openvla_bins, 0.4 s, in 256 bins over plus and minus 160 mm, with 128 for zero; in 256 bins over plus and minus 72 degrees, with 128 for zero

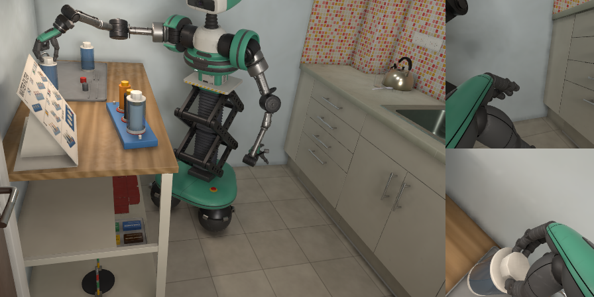R -774 -397 1630, -15 88 46, -86 11 -49, 36, tips 15 20 125, 24 70 126, 6 71 125, -9 40 59, -21 39 54. L 249 31 2199, 58 30 76, 21 84 -50, 96, tips 15 12 123, 21 -106 124, 4 -106 125, -13 -107 122, -28 -104 102. Base. Camera 1532, 12 -88 -47

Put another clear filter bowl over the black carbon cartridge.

197 121 100 128 108 123 56 128 128 128 128 128 128 128 128 128 127 129 126 128 129 126 128 128 128 128 128 128 255 128 128 128 128 128 128 128 128 128 128 128 128 128 128 128 128 128 128
